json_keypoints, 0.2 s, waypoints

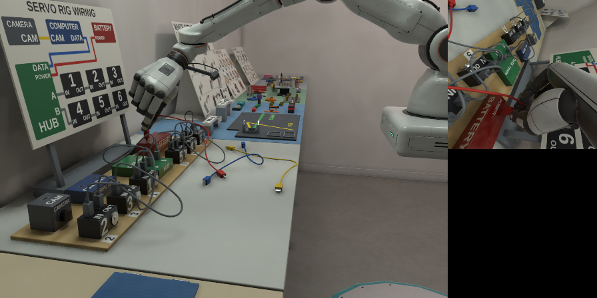R 863 132 101, 48 4 -87, -1 100 4, 0, tips 30 59 176, 30 80 177, 8 53 98, -14 52 85, -30 52 79. Base. Camera 392 1161 344, 22 -94 -28, -97 -23 1
{"arm": {"points": [805.2, 128.1, 205.6, 863.3, 122.3, 100.3, 863.1, 142.3, 101.0], "thumb": [30.1, 59.3, 175.6], "index": [30.3, 80.0, 176.7], "middle": [7.9, 52.5, 97.7], "ring": [-13.9, 52.2, 85.1], "little": [-30.0, 52.2, 79.4]}, "base": [0.0, 0.0, 0.000]}

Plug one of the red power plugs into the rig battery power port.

{"arm": {"points": [805.8, 128.4, 204.5, 863.9, 122.8, 99.2, 863.7, 142.7, 99.9], "thumb": [33.8, 82.7, 165.1], "index": [29.3, 68.1, 172.5], "ring": [-14.0, 51.5, 85.7], "little": [-29.1, 52.3, 79.4]}}
